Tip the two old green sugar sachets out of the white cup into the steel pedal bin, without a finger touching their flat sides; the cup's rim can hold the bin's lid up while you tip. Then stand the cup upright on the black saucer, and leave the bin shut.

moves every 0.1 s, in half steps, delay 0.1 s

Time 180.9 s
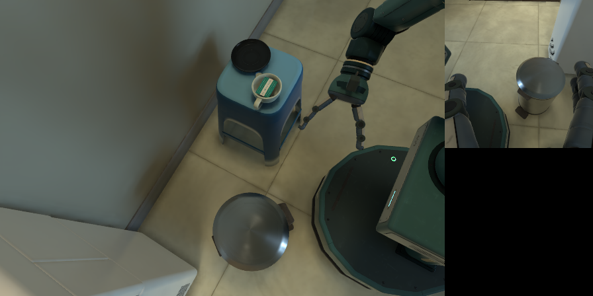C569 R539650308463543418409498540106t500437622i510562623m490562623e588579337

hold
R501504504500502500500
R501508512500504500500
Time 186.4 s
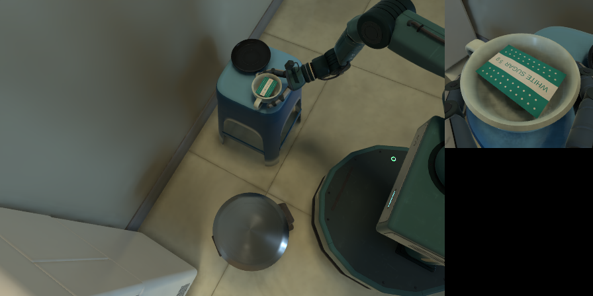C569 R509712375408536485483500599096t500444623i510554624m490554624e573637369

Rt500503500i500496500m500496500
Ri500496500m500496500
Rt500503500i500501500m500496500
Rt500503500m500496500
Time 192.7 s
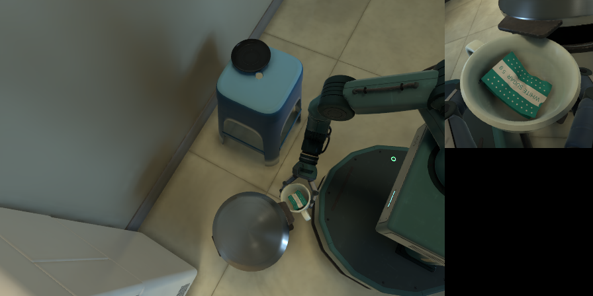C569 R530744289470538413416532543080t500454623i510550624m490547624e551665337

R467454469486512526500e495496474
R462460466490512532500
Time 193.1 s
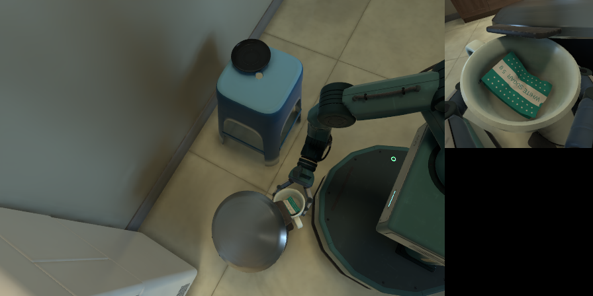C569 R522734282456523413414518549080t500454623i510550624m490547624e549664332

R456474460502504522500
R456478458504500514500
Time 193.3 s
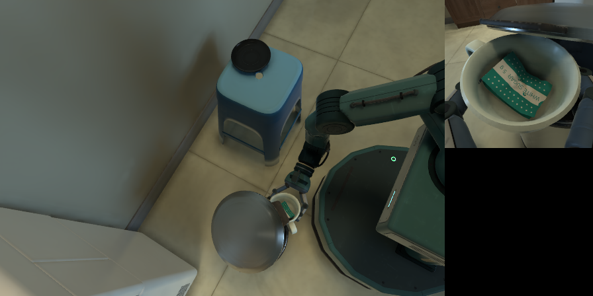C569 R516731277451517415414508551080t500454623i510550624m490547624e545663325

R456478458502496499500
R453478461501492487500
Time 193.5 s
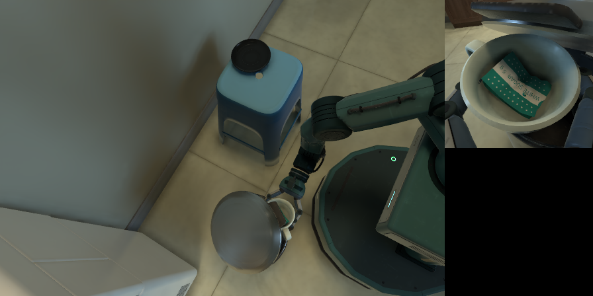C569 R512729273451517414414506550080t500454623i510550624m490547624e544662323

R452478465497492480500
R453478471494492479500
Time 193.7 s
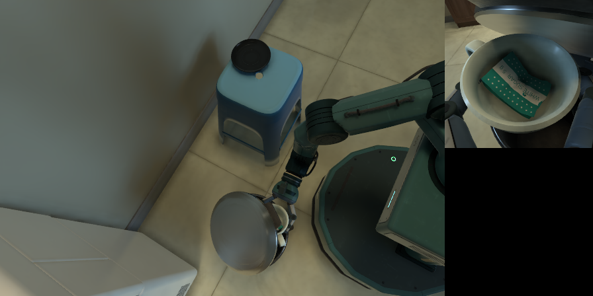C569 R507727269455520413413511547080t500454623i510550624m490547624e540659319

R466482480495494483500
R478486487496496485500
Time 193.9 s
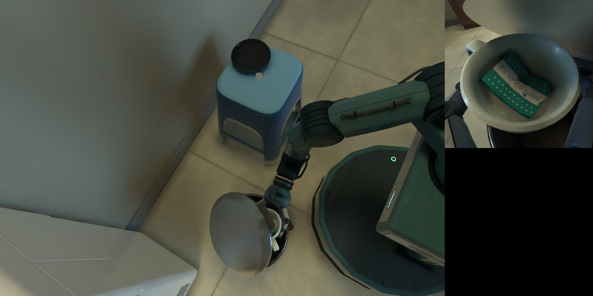C569 R502725265460522411413520544080t500454623i510550624m490547624e535656316

R488492495490502476500
R498496499482508463500
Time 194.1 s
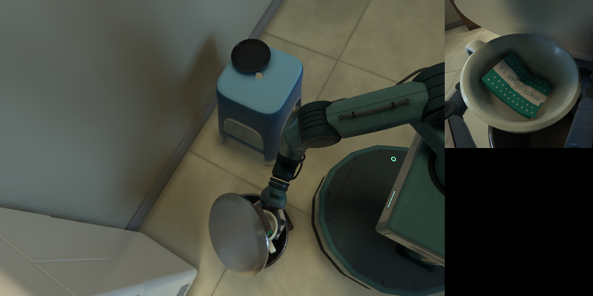C569 R500724265462523410413526543080t500454623i510550624m490547624e535655316

R502498499474516441500
R502498499467520422500
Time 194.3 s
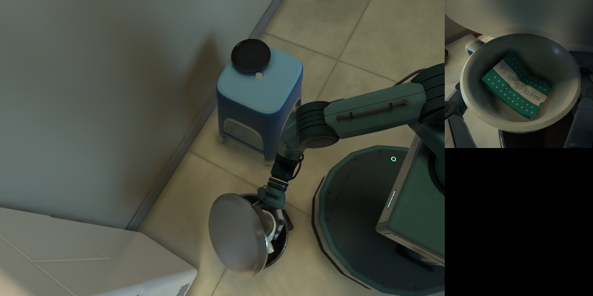C569 R500724265462522410421543544080t500454623i510550624m490547624e534655316

R500498500463522414500
R501498502461522413500
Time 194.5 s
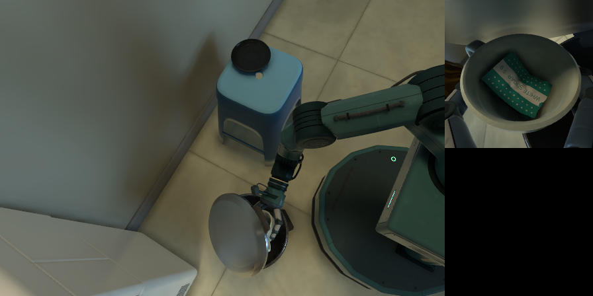C569 R500724265462523410442570542080t500454623i510550624m490547624e532654316

R501498502460522411500
R502498499460522411500
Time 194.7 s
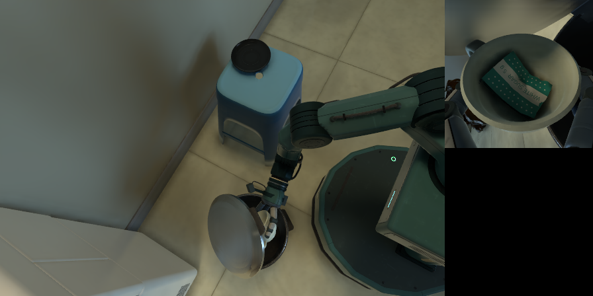C569 R500724265462522410480593532080t500454623i510550624m490547623e529654316

R502496499463524413500
R502496499463522414500
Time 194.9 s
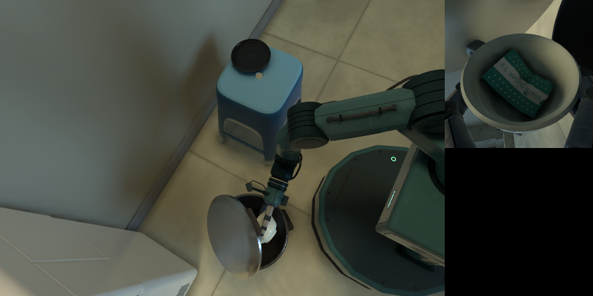C569 R500724265462522410505597522080t500454623i510550624m490548623e528654316

R500498500466518426500
R500498500474516441500
